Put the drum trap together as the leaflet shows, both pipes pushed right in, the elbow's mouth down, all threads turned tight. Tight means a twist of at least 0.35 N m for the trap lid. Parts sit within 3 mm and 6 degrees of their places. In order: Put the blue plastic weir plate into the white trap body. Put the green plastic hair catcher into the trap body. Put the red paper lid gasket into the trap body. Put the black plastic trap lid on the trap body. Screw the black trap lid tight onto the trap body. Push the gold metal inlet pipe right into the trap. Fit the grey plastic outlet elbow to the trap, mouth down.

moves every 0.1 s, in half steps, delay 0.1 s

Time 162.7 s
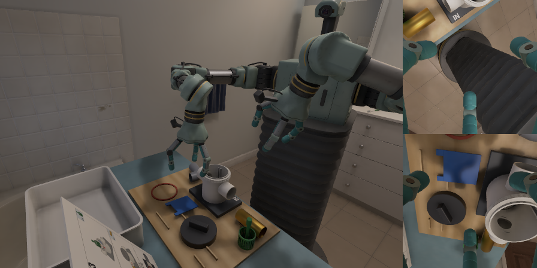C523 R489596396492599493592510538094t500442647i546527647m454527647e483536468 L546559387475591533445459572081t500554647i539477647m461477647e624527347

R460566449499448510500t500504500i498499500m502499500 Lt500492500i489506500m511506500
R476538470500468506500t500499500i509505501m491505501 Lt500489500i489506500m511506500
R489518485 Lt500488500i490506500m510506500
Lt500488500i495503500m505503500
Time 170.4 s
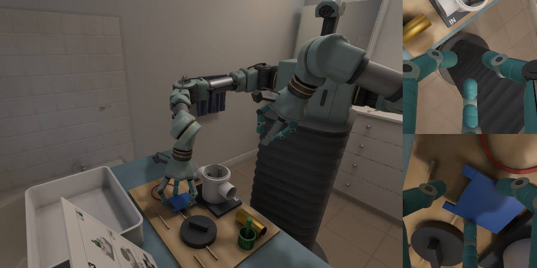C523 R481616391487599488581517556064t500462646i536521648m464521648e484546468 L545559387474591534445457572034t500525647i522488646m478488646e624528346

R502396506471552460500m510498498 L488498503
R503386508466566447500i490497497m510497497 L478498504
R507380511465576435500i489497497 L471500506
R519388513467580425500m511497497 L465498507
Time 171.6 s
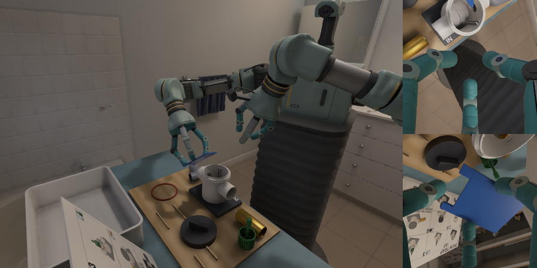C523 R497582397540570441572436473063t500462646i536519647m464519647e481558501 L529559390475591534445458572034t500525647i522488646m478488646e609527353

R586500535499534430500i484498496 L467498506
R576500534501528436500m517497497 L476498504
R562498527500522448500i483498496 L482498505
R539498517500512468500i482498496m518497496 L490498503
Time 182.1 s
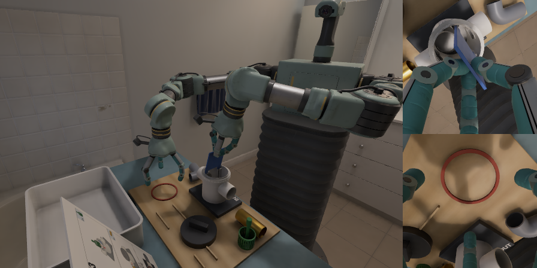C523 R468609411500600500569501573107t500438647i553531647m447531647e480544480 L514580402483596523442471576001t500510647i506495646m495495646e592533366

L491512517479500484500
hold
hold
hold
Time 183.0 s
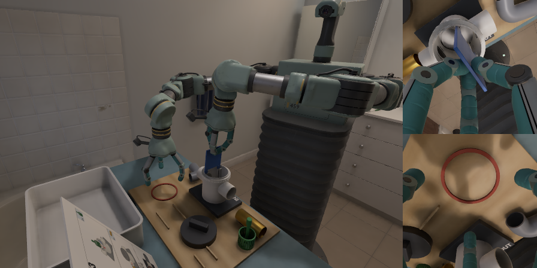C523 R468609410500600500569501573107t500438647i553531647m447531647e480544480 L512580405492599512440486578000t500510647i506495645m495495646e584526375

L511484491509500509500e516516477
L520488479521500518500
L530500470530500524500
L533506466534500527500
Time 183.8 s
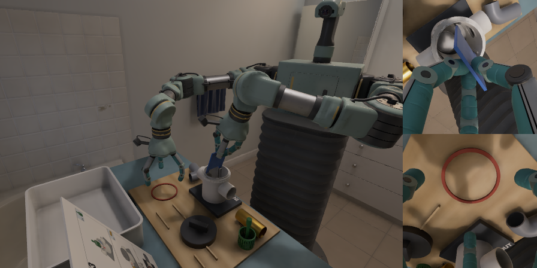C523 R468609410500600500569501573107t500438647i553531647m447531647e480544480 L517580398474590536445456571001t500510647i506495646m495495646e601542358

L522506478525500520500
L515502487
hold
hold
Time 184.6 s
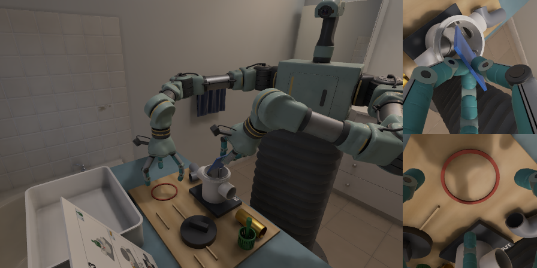C523 R468609411500600500569501573107t500438647i553531647m447531647e480545480 L519581395465581547451441564001t500510647i506495646m495495646e608549355

hold
L504496498
hold
hold
L504498500
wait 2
L499500508
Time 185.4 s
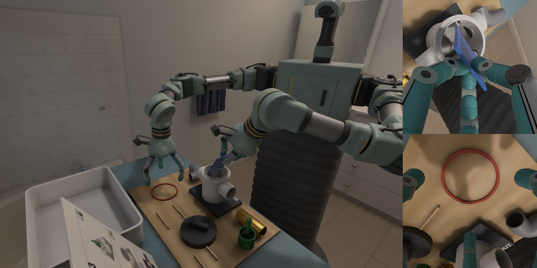C523 R468609410500600500569501573107t500438647i553531647m447531647e480544480 L519581395465581547451441564001t500510647i506495646m495495646e608549355

L495502516500498502500
L493506516
L495508512
L500508506
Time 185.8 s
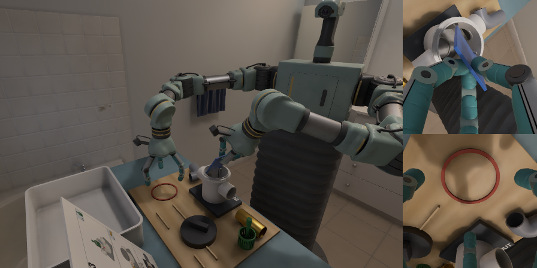C523 R468609410500600500569501573107t500438647i553531647m447531647e480544480 L518582397464581547451441564001t500510647i506495646m495495646e607550355

L502506504498500498500
L497498510489500491500
L491490517477500482500
L484486527468500476500
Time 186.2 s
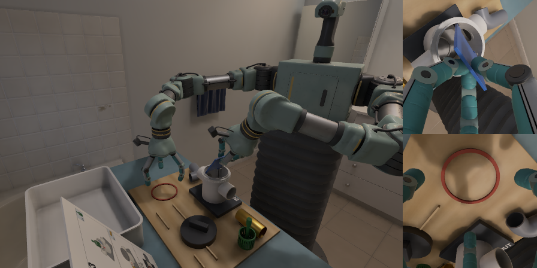C523 R468609410500600500569501573107t500438647i553531647m447531647e480544480 L518583398467584543449446566000t500510647i506495645m495495646e604548357

L480486533462500471500
L477490534460500469500
L478494532460500469500
L480500529462500473500
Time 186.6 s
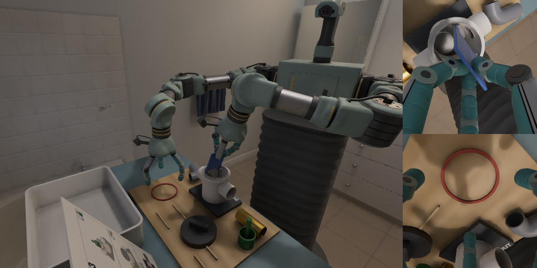C523 R468609411500600500569501573107t500438647i553531647m447531647e480544480 L515581402481595525442469575000t500510647i505495645m494495646e592534366

L482506523468500478500
L489508515479500484500
L494510506489500491500
hold
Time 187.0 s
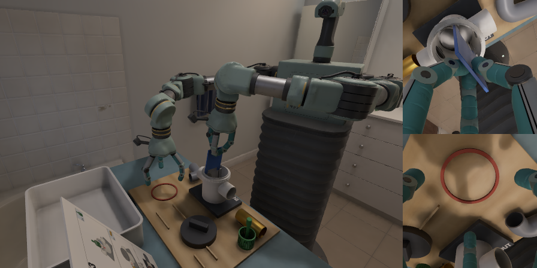C523 R468609411500600500569501573107t500438647i553531647m447531647e480545480 L512581405491599511440486578000t500510647i505495645m494496646e584527375

hold
hold
hold
L502488498
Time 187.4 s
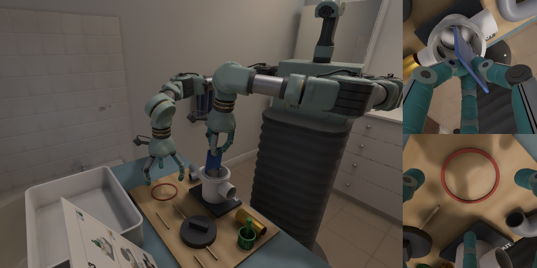C523 R468609410500600500569501573107t500438647i553531647m447531647e480544480 L512581405492599511440487579000t500510647i505495645m494496646e584527375

L502476496502500502500
L509478487512500507500
L518486477525502514500e540538451
L526498470535504519500
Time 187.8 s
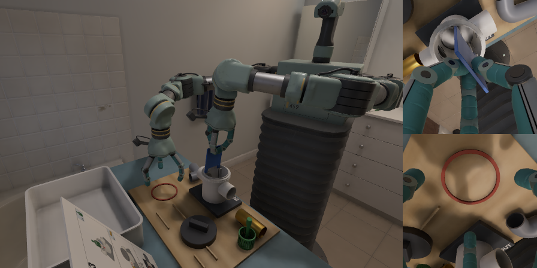C523 R468609410500600500569500573107t500438647i553531647m447531647e480544480 L512579404490598515440482578001t500510647i505495645m494495646e586527372

L531506466538504523500
L529510464540504523500
L527510464540504523500
L527510466540504523500
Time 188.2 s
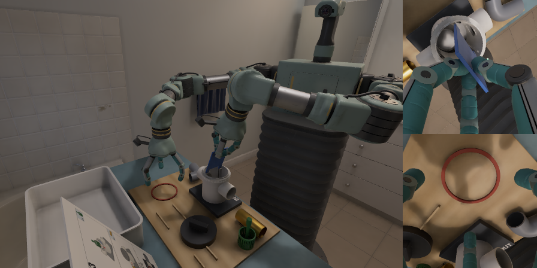C523 R468609410500600500569501573107t500438647i553531647m447531647e480544480 L516580399480592533445462574000t500510647i505495645m494495646e594535364

L526510468539504521500
L520508475529502516500
hold
hold
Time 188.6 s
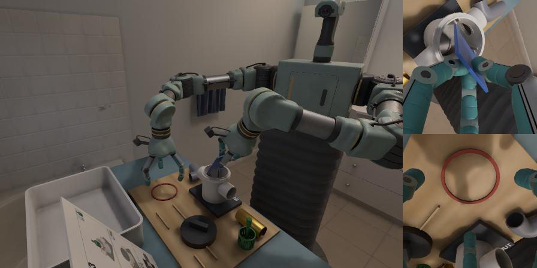C523 R468609410500600500569501573107t500438647i553531647m447531647e480544480 L519582395471581551451442565000t500510647i505495645m494495646e604548357

hold
hold
hold
hold
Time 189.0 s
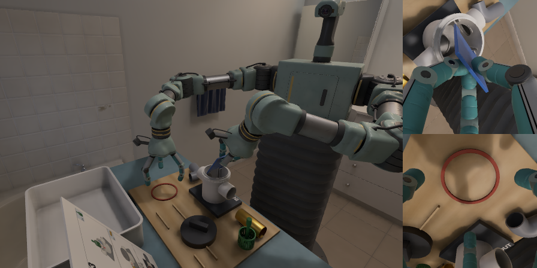C523 R468609411500600500569501573107t500438647i553531647m447531647e480544481 L519582395471581552451441565000t500510647i505495645m494495646e605548356

hold
L499500510
L493502518498498500500
L493506519
L495508514
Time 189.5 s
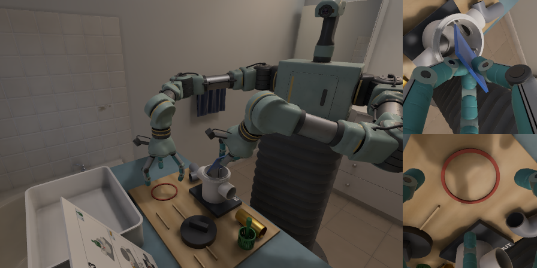C523 R468609410500600500569501573107t500438647i553531647m447531647e480544480 L518582395471581552451441564000t500510647i505495645m494495646e604548357

L500508506500500500500
L502506502498500498500
L497498508491500491500
L491492515479500484500
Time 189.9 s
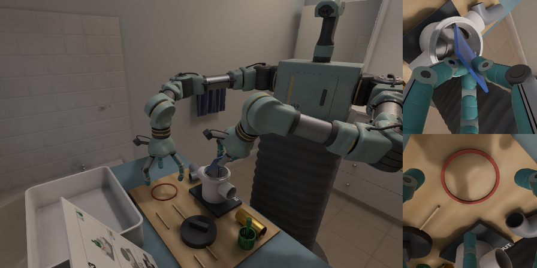C523 R468609410500600500569501573107t500438647i553531647m447531647e480544480 L517584397471581551451442565000t500510647i505495645m494495646e603549358

L484486525470500476500
L482486531462500471500
L481488533458500469500
L482492531458500469500
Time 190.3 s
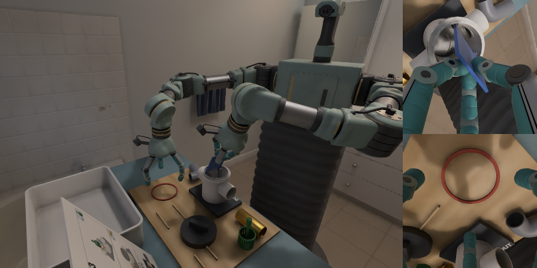C523 R468609410500600500569501573107t500438647i553531647m447531647e480544480 L515583399480590540445456571000t500510647i505495645m494495646e595540363

L484496527464500473500
L486500523470500478500
L493500516479500486500
hold
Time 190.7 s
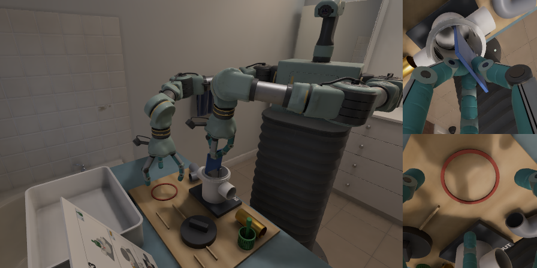C523 R468609411500600500569501573107t500438647i553531647m447531647e480544480 L512583404496598519440483578000t500510647i505495645m494495646e582528377

hold
hold
hold
hold
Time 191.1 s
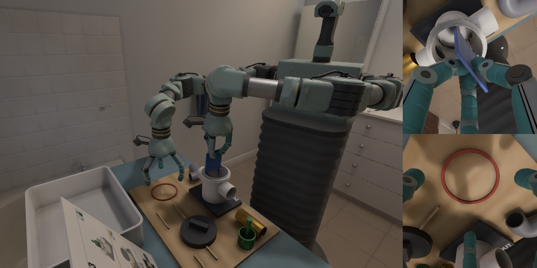C523 R468609410500600500569501573107t500438647i553531647m447531647e480544480 L512583404498599515440487579000t500510647i505495645m494495646e581527378

hold
hold
L504498502
L504498502
hold
L504498502
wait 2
L502508504498500496500
L500520506494500494500
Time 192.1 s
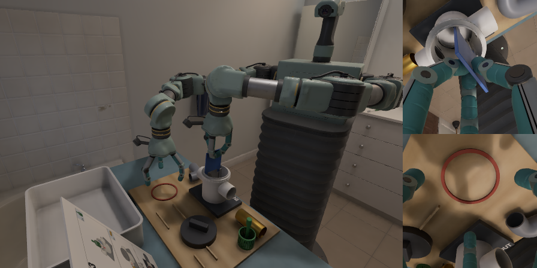C523 R468609410500600500569501573107t500438647i553531647m447531647e480544480 L511583404498599515440487579000t500510647i505495645m494495646e581528378

L500538506
L502552504
L504558500
L504558500
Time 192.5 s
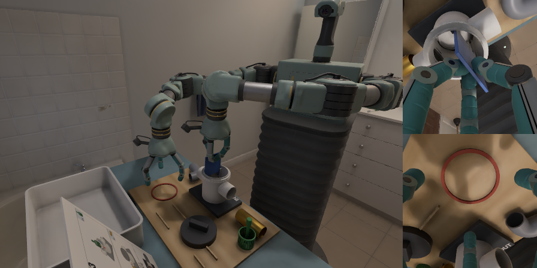C523 R468609411500600500569501573107t500438647i553531647m447531647e480544480 L511589405501599513440490579001t500510647i505495645m494495646e579531380

L504552500
L504544502
L504532502e498534506
L504522502
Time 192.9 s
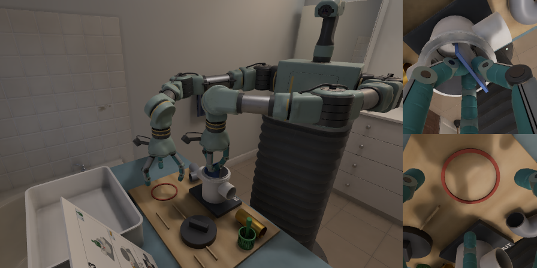C523 R468609410500600500569501573107t500438647i553531647m447531647e480544480 L511598405501599513440490579000t500510647i505495645m494495646e579536380

hold
hold
hold
L504498500
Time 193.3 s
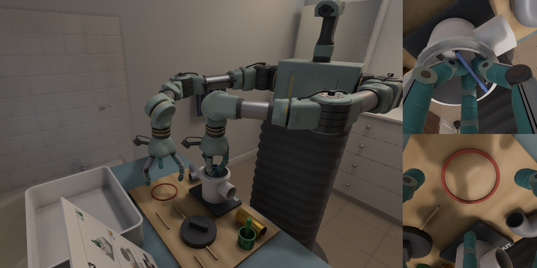C523 R468609410500600500569501573107t500438647i553531647m447531647e480544480 L511600405501599513440490579000t500510647i505495645m494495646e579539380

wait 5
L504496498
hold
hold
hold
L506496498t500494497i494504497m506504496
L508492499t500499500i499500500m501500500
L508484497t500501500i501499500m499499500
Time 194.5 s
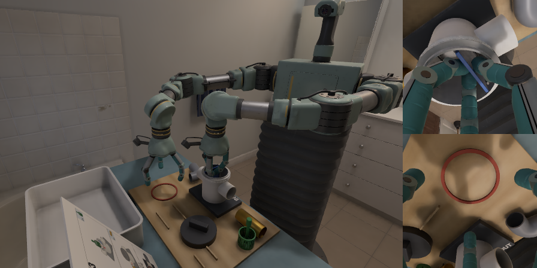C523 R468609410500600500569501573107t500438647i553531647m447531647e480544480 L511600405501599513440490579002t500512648i506495646m494495646e579538380

L508474497t500502500i502499500m498499500
L506456496t500503499i503498499m497498499
L509444493500496500500t500503499i505498500m495497500
L521444463496478498500t500502498m495498500
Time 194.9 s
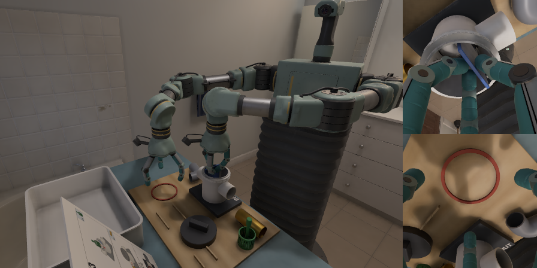C523 R468609410500600500569501573107t500438647i553531647m447531647e480544480 L511596404501599513440490579008t500516648i508494645m492494646e580537379

L537456431494456496500t500501498i504498501
L554476394490434493500t500500499i503499501m497499500
L564492370490420493500t500499500
L571502359488412493500
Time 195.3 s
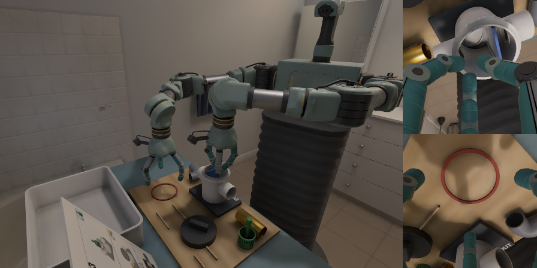C523 R468609410500600500569501573107t500438647i553531647m447531647e480544480 L518590390500600509419495559016t500517646i513492646m487492646e587531371

L571506357488410493500
L570508363488414495500
L564508372488420497500e562516450
L554506394490432497500
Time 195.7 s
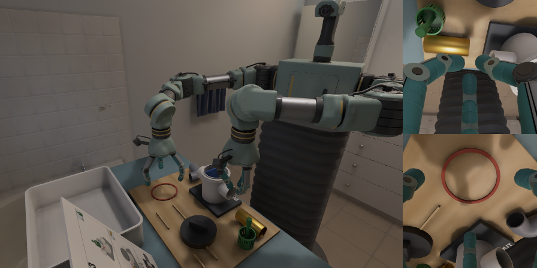C523 R468609410500600500569501573107t500438647i553531647m447531647e480544480 L528592368500600503401499516016t500516646i513492646m486492646e598532360

L542504419492448499500
L528502450496468500500
hold
hold
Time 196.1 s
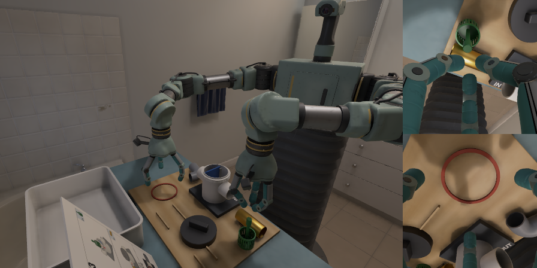C523 R468609410500600500569501573107t500438647i553531647m447531647e480544480 L532592358500600500400500493016t500516646i513492646m486492646e603533356

hold
hold
L504496500
L504500500t500505500i505497500m495498500
L504514500t500510500i509495500m491495500
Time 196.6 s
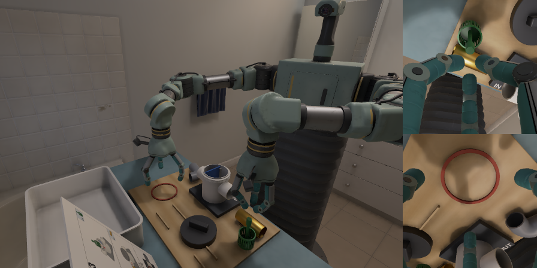C523 R468609410500600500569501573107t500438647i553531647m447531647e480544481 L533592357500600500400500492016t500516646i513492646m486492646e604533356

L502530500
L502548500
L502554500
L504554500
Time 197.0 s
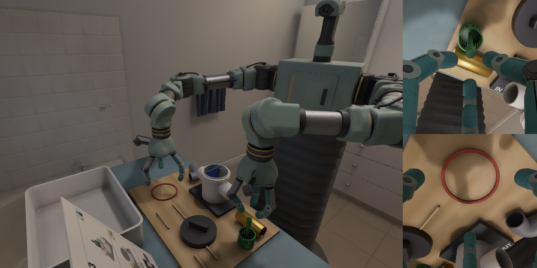C523 R468609410500600500569501573107t500438647i553531647m447531647e480544480 L533596357500600500400500492034t500525646i521488646m478487646e604536356

L504544500
L504530500
hold
hold
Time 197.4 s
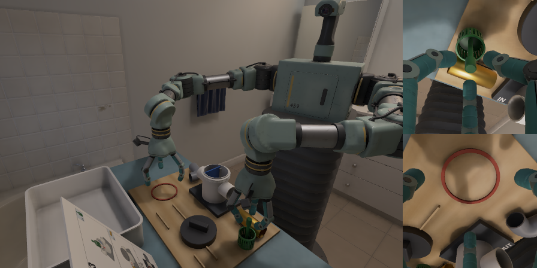C523 R468609410500600500569501573107t500438647i553531647m447531647e480544480 L533604357500600500400500492036t500526646i522487647m477487646e604541356

hold
hold
Lt500495500i496502500m504502500
hold
Lt500495500i496503500
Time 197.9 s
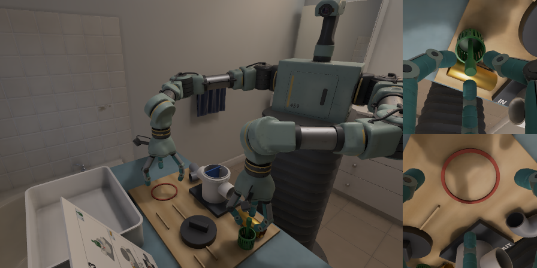C523 R468609410500600500569501573107t500438647i553531647m447531647e480544480 L533605357500600500400500492032t500524647i521488647m479487646e604541356

Lt500495500i496503500m504502500
Lt500495500i496503500m504502500
Lt500495500i496502500m504502500
Lt500495500i495502500m504502500
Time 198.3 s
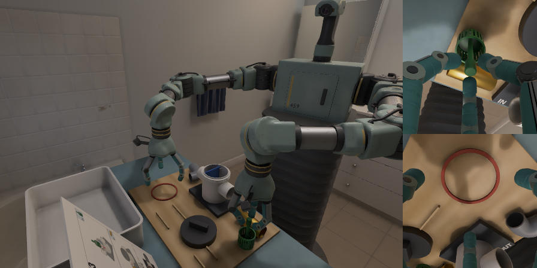C523 R468609410500600500569501573107t500438647i553531647m447531647e480544480 L533605357500600500400500492021t500517647i516491647m483490646e604541356

Lt500495500i495502500m504503500
Lt500495500i496503500m504503500
Lt500495500i496503500m504503500
Lt500499500i499501500m501500500
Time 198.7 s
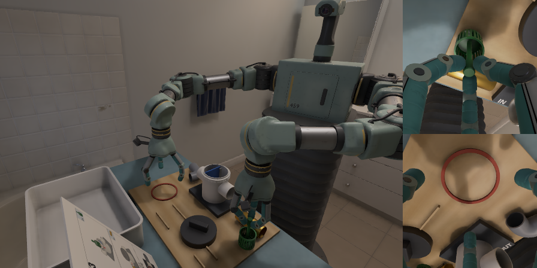C523 R468609410500600500569501573107t500438647i553531647m447531647e480544480 L533605357500600500400500492012t500512647i512493647m487492647e604541356

Lt500496498i494503497m505503497
Lt500492495i489506493m511506494
Lt500489494i486508491m514508492
hold
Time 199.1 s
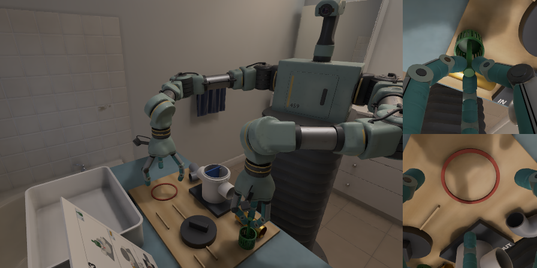C523 R468609410500600500569501573107t500438647i553531647m447531647e480544480 L533605357500600500400500492009t500511646i510494646m488493646e604541356

hold
L502478504
L501456508
L495434520498500500500
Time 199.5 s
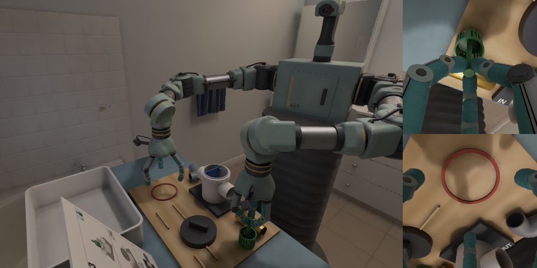C523 R468609410500600500569501573107t500438647i553531647m447531647e480544480 L532603357500600500400500492008t500511646i510494646m488493646e603540356

L489420537498500498500
L480406559496500498500
L472398578496500496500
L465394594494500496500
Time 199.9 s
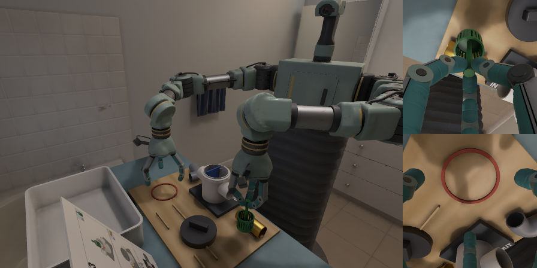C523 R468609410500600500569501573107t500438647i553531647m447531647e480544481 L529590364501600499400501492008t500511646i510494646m488493646e600531359

L462398603494500496500
L457410613494500496500
L455428621494500496500e428458583
L455452623
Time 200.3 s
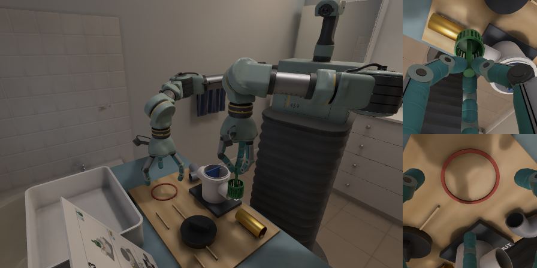C523 R468609410500600500569501573107t500438647i553531647m447531647e480544480 L523575381504600495400503492008t500511646i510494646m488493646e590520369

L455474619496500496500
L464488600496500498500
L472494578
L486498547498500500500
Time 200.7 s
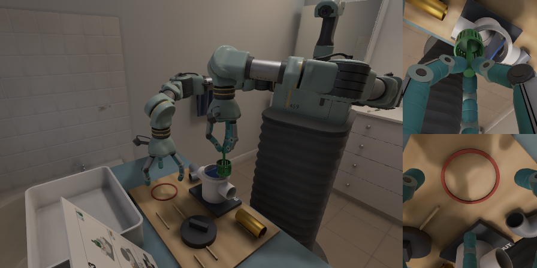C523 R468609411500600500569501573107t500438647i553531647m447531647e480544480 L516572398505600493400505492008t500511646i510494646m488493646e581518381

L496498524
L501498508
hold
hold
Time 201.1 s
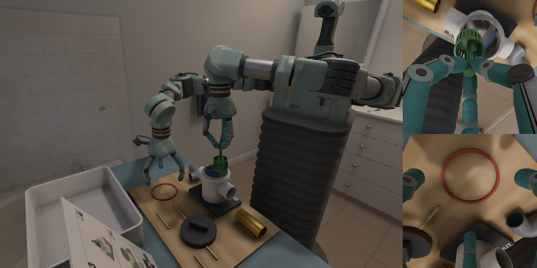C523 R468609410500600500569501573107t500438647i553531647m447531647e480544480 L515572401505600493400505492008t500511646i510494646m488493646e579518384

hold
L502508504
L500520504
L500538504
L502554502
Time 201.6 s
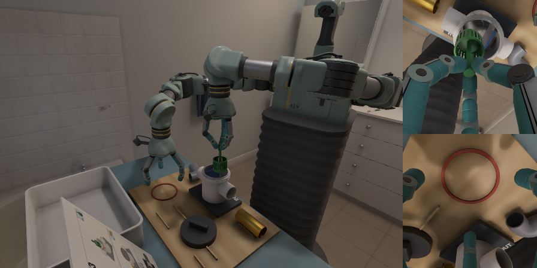C523 R468609410500600500569501573107t500438647i553531647m447531647e480544480 L514574401505600493400505492008t500511646i510494646m488493646e579519384

L502566502
L504574502
L504574502
L504570502
